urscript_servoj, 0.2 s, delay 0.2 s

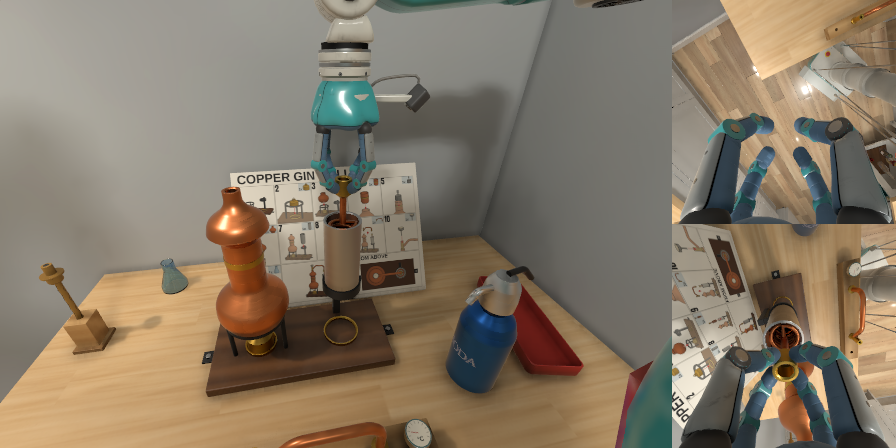R joints 65 69 -66 112 87 -84 -37, 418 -301 328, -1 0 -100, -5 100 0, 18, tips 0 -14 123, 16 0 122, 0 17 122, -15 0 123. L joints 80 60 -49 112 -78 108 -29, 403 226 500, 1 0 -100, -17 -99 -1, 32, tips 0 23 123, 22 0 123, 0 -23 123, -23 0 123. Torso joints 613. Base. Head -40 30. Camera 145 -58 472, 66 -56 -50, -64 -77 0
servoj([1.1282, 1.2122, -1.1586, 1.9588, 1.5201, -1.4732, -0.6392]) # right
rq_move(219) # right
set_thumb([0.000, -0.014, 0.123]) # right
set_index([0.016, 0.000, 0.122]) # right
set_middle([0.000, 0.017, 0.122]) # right
set_ring([-0.015, 0.000, 0.123]) # right
servoj([1.3906, 1.0480, -0.8608, 1.9489, -1.3674, 1.8833, -0.5072]) # left
rq_move(190) # left
set_thumb([0.000, 0.023, 0.123]) # left
set_index([0.022, 0.000, 0.123]) # left
set_middle([0.000, -0.023, 0.123]) # left
set_ring([-0.023, 0.000, 0.123]) # left
set_torso([0.613])
set_base([0.000, 0.000, 0.0000])
set_head([-0.6993, 0.5253])

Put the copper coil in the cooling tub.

servoj([1.1222, 1.2126, -1.1599, 1.9605, 1.5155, -1.4687, -0.6391]) # right
rq_move(250) # right
set_thumb([0.000, 0.001, 0.114]) # right
set_index([-0.005, 0.001, 0.109]) # right
set_middle([-0.001, -0.005, 0.109]) # right
set_ring([0.008, 0.001, 0.109]) # right
set_index([0.023, 0.000, 0.123]) # left
set_base([0.000, 0.000, -0.0004])
